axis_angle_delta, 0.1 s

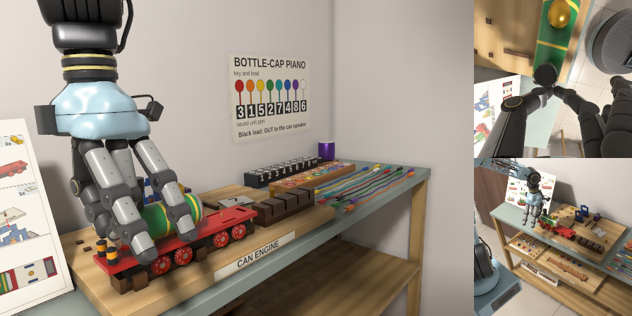R 643 313 132, 0 1 -100, -96 -29 0, 0, tips 0 -11 176, 30 110 168, 0 9 178, -30 115 166. Camera 229 402 280, 80 -57 -19, -59 -81 -6

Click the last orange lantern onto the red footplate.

position: 0.0 0.0 -0.4; thumb: 0.0 0.2 -0.1; index: 0.0 0.0 0.0; middle: 0.0 -0.3 -0.1; ring: 0.0 0.2 -0.1
